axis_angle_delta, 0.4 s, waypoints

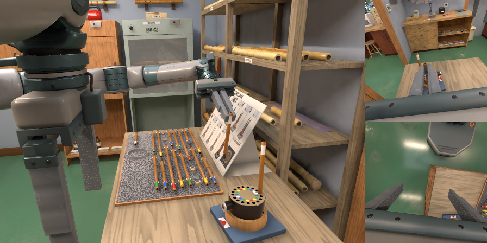R 469 -230 278, 0 0 -100, 0 100 0, 128. L 797 151 271, 6 -90 -43, -100 -7 -1, 9. Base. Camera 567 -526 489, 13 94 -31, 99 -14 -3

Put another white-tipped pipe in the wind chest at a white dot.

right position: 0.0 0.0 0.0
left position: 3.9 -9.6 0.2; rotation: -1.00 -0.05 0.07 15.4; gripper: 0.0
base: 0.0 0.0 0.0
